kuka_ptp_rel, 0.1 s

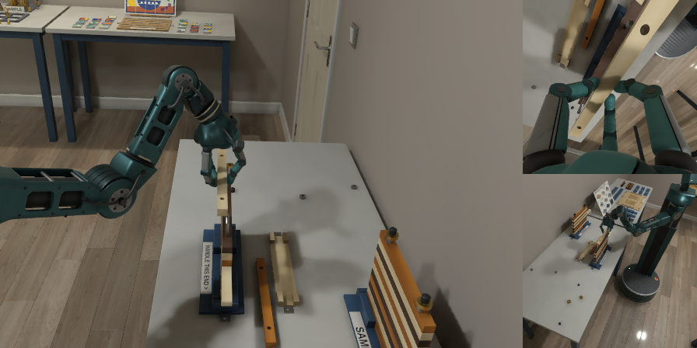R joints 48 61 83 -28 -107 -157, 416 -449 278, -1 -5 -100, -3 100 -5, 20, tips 0 -25 154, 13 7 150, -13 7 151. Torso joints 636. Base. Camera -572 -462 864, 86 -8 -50, -5 -100 6

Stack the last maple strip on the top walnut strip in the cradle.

PTP_REL {A1 0.07, A2 0.05, A3 -0.43, A4 0.10, A5 0.37, A6 0.14}
GRIP(4.7)
